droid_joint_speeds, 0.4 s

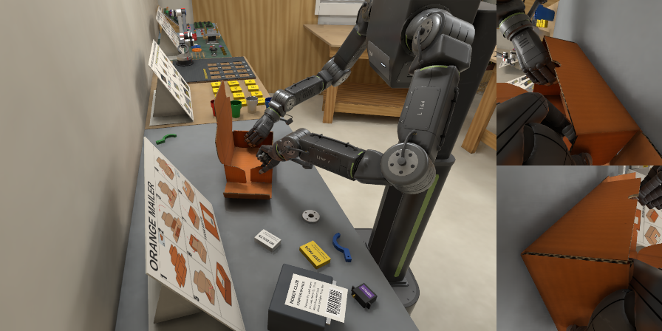R joints 12 31 -44 98 25 -34 -51, 494 -106 825, 65 -16 -74, 17 98 -6, 7, tips 8 30 103, 18 49 104, 4 49 104, -10 49 102, -23 50 92. L joints 19 44 -52 106 44 -36 -51, 462 119 853, 55 5 -83, -7 100 1, 0, tips 11 -35 103, 14 -46 104, 5 -38 52, -8 -36 47, -18 -35 43. Torso joints 819. Base. Camera 496 975 1463, 1 -82 -57, -100 -1 -1

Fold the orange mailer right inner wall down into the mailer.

[0.00, 0.00, 0.00, 0.00, 0.00, 0.00, 0.00, 1.00, 0.000, 0.000, 0.000, 0.000, 0.000, 0.000, 0.000, 0.000, 0.000, 0.000, 0.000, 0.000, 0.000, 0.000, 0.000, 0.00, 0.00, 0.00, 0.00, 0.00, 0.00, 0.00, 1.00, 0.002, 0.012, 0.001, 0.000, -0.014, 0.001, 0.000, 0.000, 0.000, 0.000, 0.000, 0.000, 0.000, 0.000, 0.000, 0.000, 0.000, 0.000, 0.000]
